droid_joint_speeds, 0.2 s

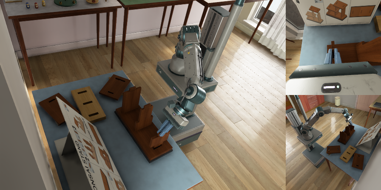R joints -43 43 19 67 -51 55 74, 565 514 145, 59 5 -80, 8 -100 -1, 7. Torso joints 400. Base. Camera 1017 955 939, -42 -59 -69, -87 47 14

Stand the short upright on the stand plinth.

[-0.01, 0.02, -0.04, 0.10, -0.04, -0.11, 0.07, 1.00, 0.000, 0.000, 0.000, 0.00]
